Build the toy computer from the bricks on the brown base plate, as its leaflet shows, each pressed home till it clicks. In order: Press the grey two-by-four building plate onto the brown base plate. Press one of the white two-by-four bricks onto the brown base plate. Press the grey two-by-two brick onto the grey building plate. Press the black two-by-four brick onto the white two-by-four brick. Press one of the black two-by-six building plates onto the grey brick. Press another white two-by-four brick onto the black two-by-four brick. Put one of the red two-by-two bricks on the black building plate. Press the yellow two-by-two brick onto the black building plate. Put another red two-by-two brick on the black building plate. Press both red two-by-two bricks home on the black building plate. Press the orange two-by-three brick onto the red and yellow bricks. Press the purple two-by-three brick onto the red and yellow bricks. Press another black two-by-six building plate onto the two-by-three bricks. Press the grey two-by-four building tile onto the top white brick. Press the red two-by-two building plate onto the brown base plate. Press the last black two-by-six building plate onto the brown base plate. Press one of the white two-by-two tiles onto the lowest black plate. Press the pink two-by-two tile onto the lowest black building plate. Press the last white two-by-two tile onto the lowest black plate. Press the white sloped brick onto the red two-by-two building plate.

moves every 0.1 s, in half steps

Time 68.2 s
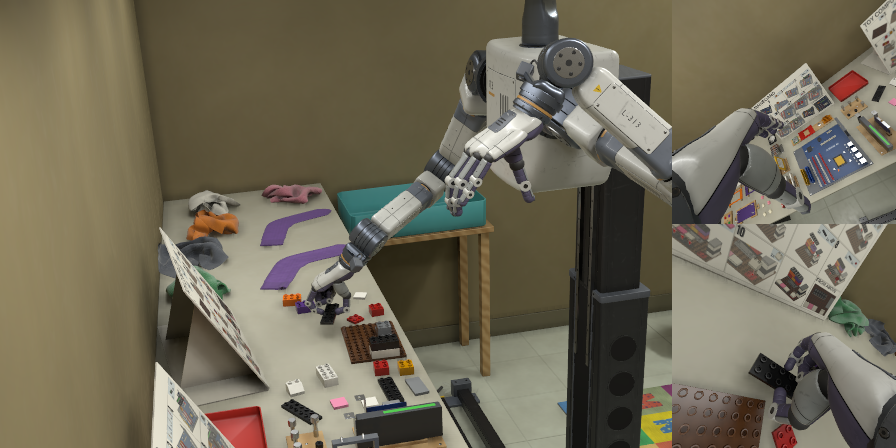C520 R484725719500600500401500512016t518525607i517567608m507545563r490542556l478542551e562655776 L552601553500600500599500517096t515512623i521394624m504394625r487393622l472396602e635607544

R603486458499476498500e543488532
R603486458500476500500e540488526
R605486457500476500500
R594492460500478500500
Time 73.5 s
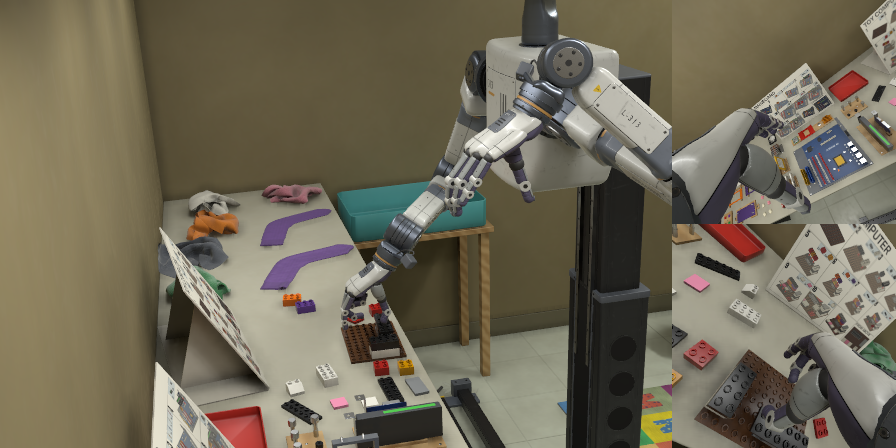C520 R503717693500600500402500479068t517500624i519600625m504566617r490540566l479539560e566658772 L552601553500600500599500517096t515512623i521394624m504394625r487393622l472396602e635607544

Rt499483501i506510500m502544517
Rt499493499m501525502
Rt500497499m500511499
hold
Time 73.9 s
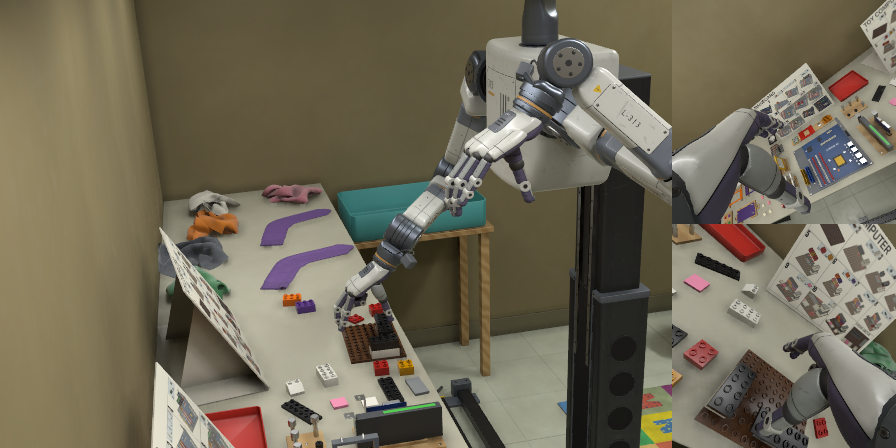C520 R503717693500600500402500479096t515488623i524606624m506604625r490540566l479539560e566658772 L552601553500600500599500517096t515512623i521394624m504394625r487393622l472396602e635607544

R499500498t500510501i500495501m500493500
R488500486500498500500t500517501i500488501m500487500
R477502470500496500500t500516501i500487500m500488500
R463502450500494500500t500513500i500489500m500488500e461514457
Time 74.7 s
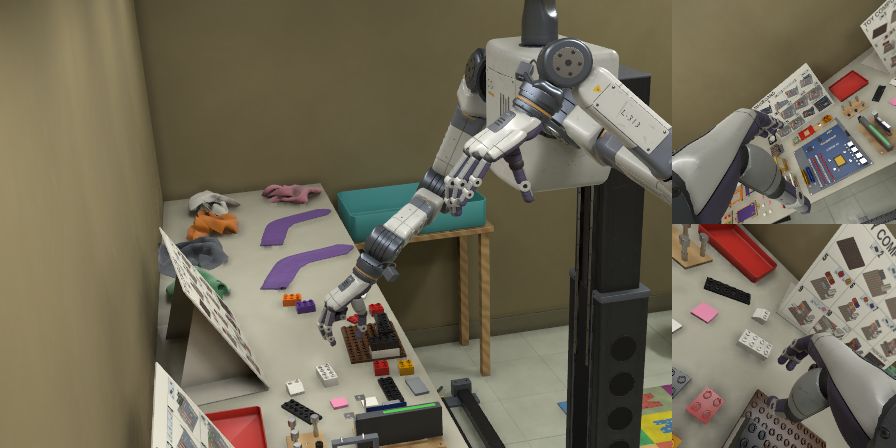C520 R490718676500600500404500474045t515517624i524578625m506577625r490540566l479539560e555662758 L552601553500600500599500517096t515512623i521394624m504394625r487393622l472396602e635607544

R448508429500494500500t500502500i500495500m500495500
R451512432500494500500i500496500
R456518438500494500500t500502500
R470524458
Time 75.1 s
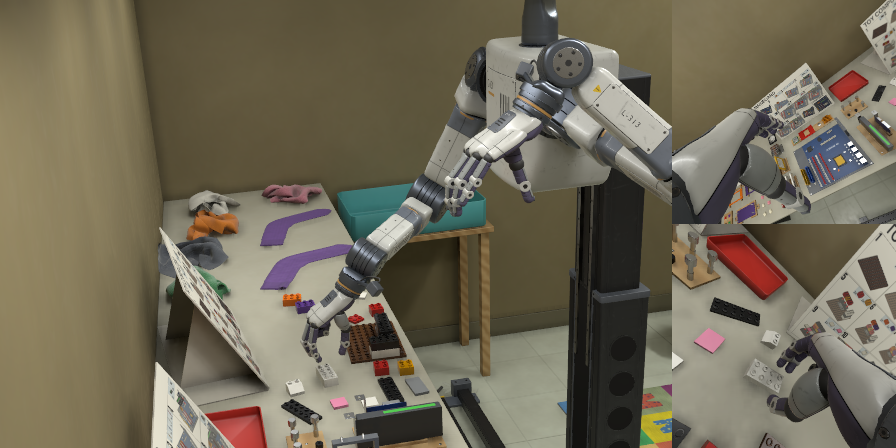C520 R481721663501600501405501470040t515519624i524574625m506574625r490540566l479539560e547662744 L552601553500600500599500517096t515512623i521394624m504394625r487393622l472396602e635607544

R482524476498496501500t500505499i500497499m500497499l500500499
R494516492t499500500i500499500m501500500l500499500
Ri500501500m500501500
R500500500
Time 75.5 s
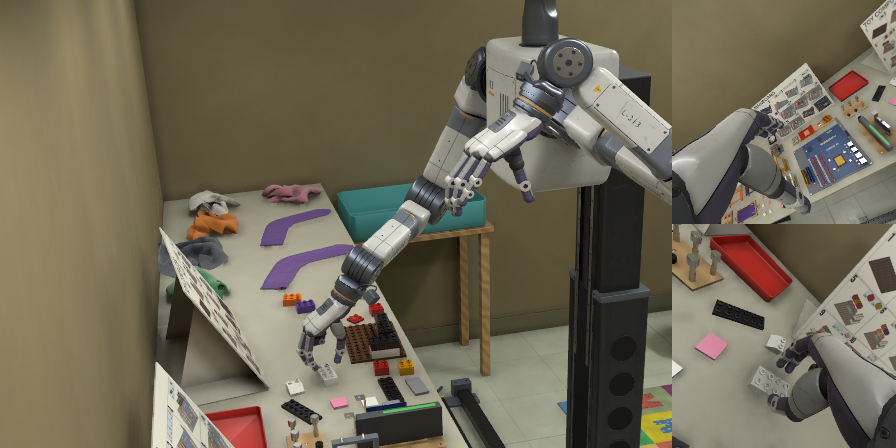C520 R480724661500600500405500468038t515520624i524573625m506574625r490540566l479538560e545662740 L552601553500600500599500517096t515512623i521394624m504394625r487393622l472396602e635607544

Rt500499500i500501500
Rl500501500
R500506500
R500514500
R500522500
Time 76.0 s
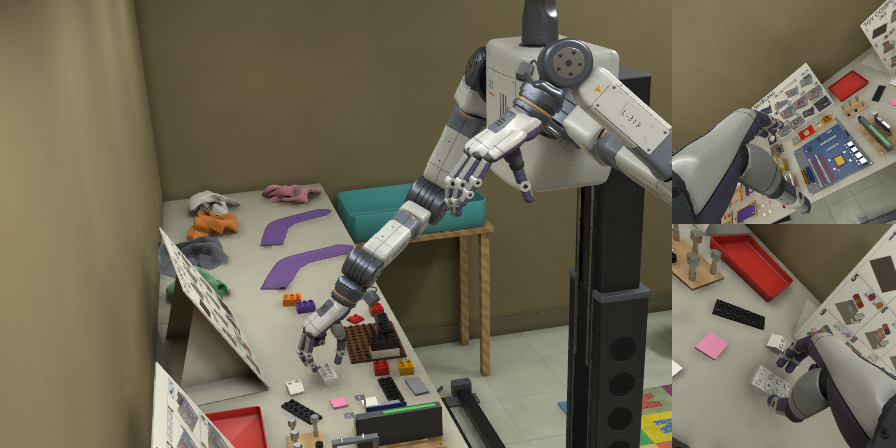C520 R480725661500600500405500468039t515520624i524574625m506574625r490540566l478539560e546662740 L552601553500600500599500517096t515512623i521394624m504394625r487393622l472396602e635607544

R500526500
R500524500
R500520500
R500514500
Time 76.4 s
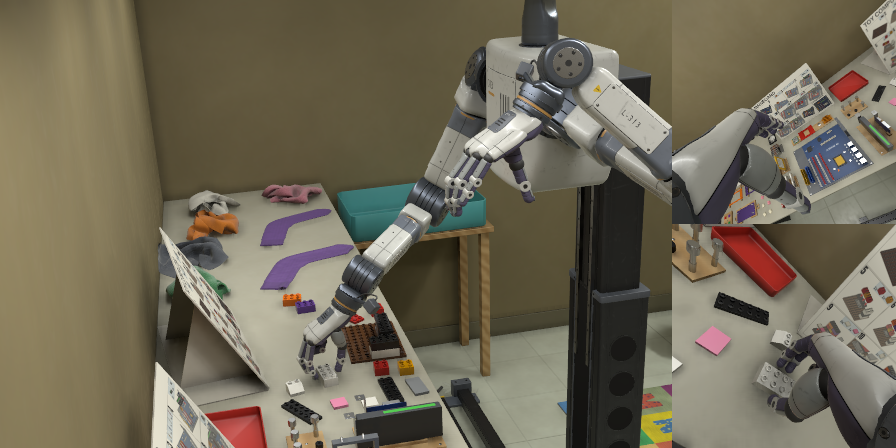C520 R480729661500600500405500469039t515520624i524574625m506574625r490540566l478539560e546663738 L552601553500600500599500517096t515512623i521394624m504394625r487393622l472396602e635607544

hold
hold
hold
Rt500506500i500494500m500495500
Rt500512500i500488500m500489500
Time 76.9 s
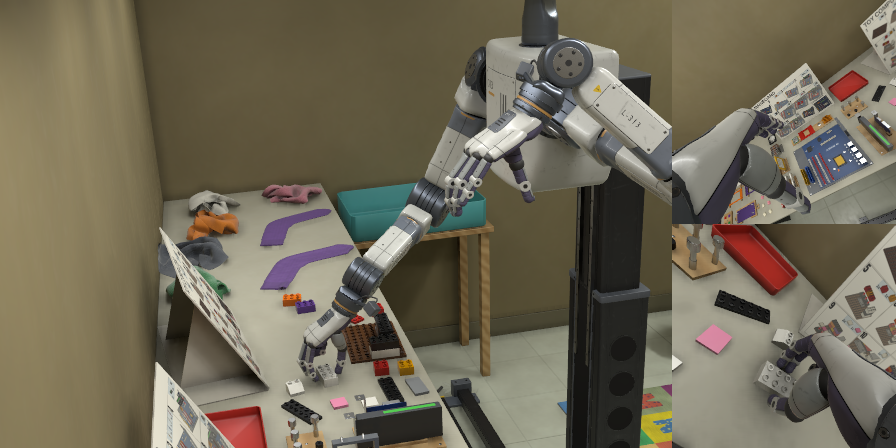C520 R480730661500600500405500468037t515521624i524573625m506573625r490540566l478539560e546663738 L552601553500600500599500517096t515512623i521394624m504394625r487393622l472396602e635607544

Rm500489500
Rt501508498i499497499m500497499l501500499
Rt503521493i498493497m500494496r500500497l501500497
Rt504533487i498487495m500488494
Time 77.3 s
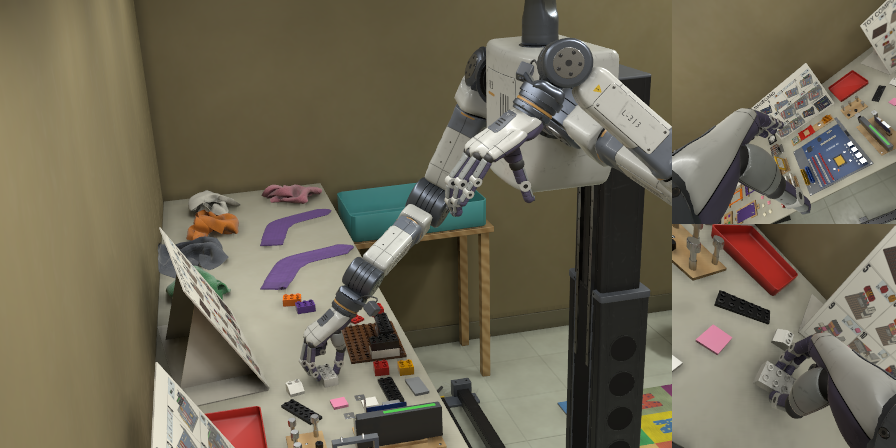C520 R480730661500600500405500469027t515526624i524568625m506568625r490540565l479539559e546663738 L552601553500600500599500517096t515512623i521394624m504394625r487393622l472396602e635607544

R501498502i498485495m499486494r500500497l501500497
R503486500500496500500t503531488i498481494m499483493r500500497l501500498
R505474503500488500500l500500498e487490524
R511466507501476502500r500500497l500500498
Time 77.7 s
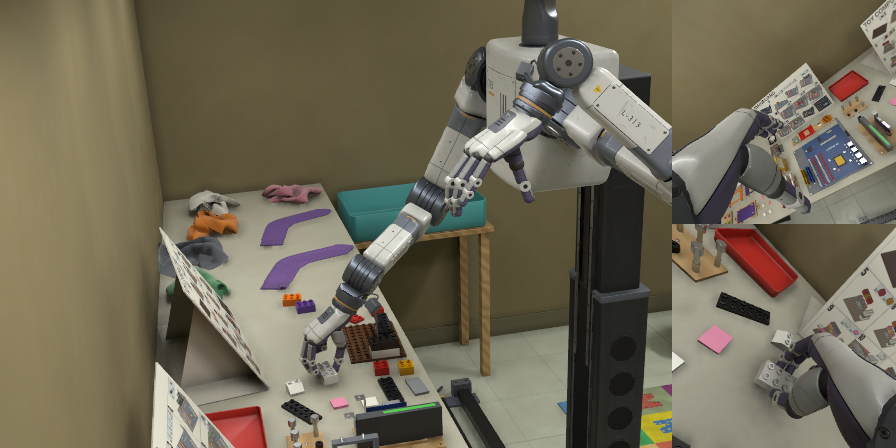C520 R480728661500600500406500466025t515527624i524568625m506568625r490540561l479539555e546662740 L552601553500600500599500517096t515512623i521394624m504394625r487393622l472396602e635607544

R516466513500468500500
R524468516500462500500i498483495m500484494r500501497l500501498
R531474521500460500500
R535480523500460500500
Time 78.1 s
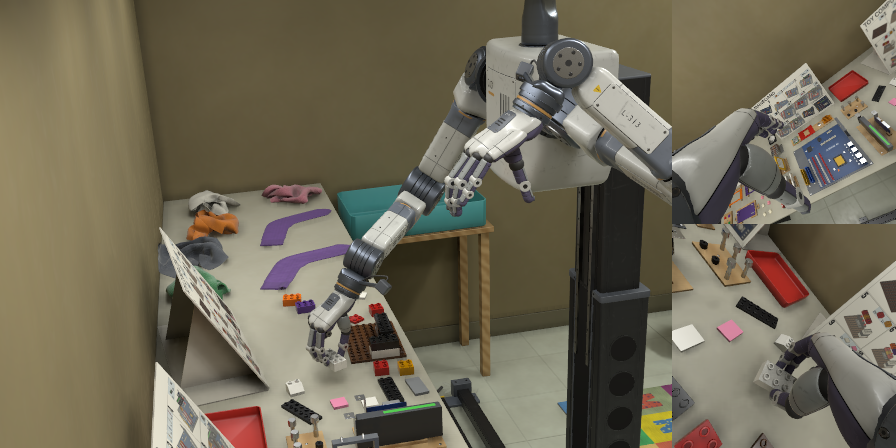C520 R485722664499600500417500444025t515527624i524568625m507568625r490540558l478540553e543659751 L552601553500600500599500517096t515512623i521394624m504394625r487393622l472396602e635607544

R535482523499460498500r500501498l500501498
R535484523499460498500
R533486524499462498500
R533486524500462500500r500502499
